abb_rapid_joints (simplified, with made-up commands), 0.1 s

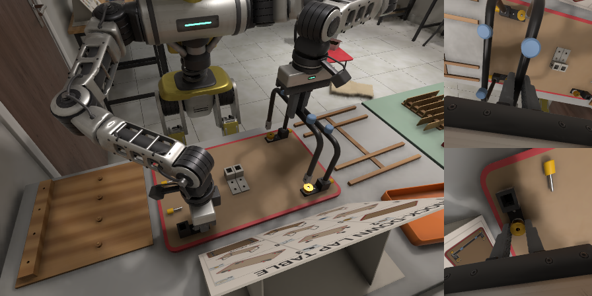R joints 75 21 -84 71 76 -85 140, 525 -103 41, 0 0 -100, -100 0 0, 24. L joints 108 47 -96 113 -76 92 -112, 396 176 217, 0 0 -100, 6 -100 0, 13. Torso joints 376. Base. Camera 813 -124 591, -67 17 -72, 27 96 -2
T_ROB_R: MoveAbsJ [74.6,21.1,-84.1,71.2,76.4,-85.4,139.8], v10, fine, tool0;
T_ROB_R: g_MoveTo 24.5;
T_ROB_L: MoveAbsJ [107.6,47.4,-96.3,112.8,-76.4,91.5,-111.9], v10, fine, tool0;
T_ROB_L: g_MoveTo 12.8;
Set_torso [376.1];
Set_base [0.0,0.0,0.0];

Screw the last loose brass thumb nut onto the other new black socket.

T_ROB_R: MoveAbsJ [74.9,21.2,-84.5,71.2,76.7,-85.1,154.8], v20, fine, tool0;
T_ROB_R: g_MoveTo 0.4;
T_ROB_L: MoveAbsJ [107.6,47.4,-96.2,112.8,-76.3,91.6,-111.9], v10, fine, tool0;
T_ROB_L: g_MoveTo 0.0;
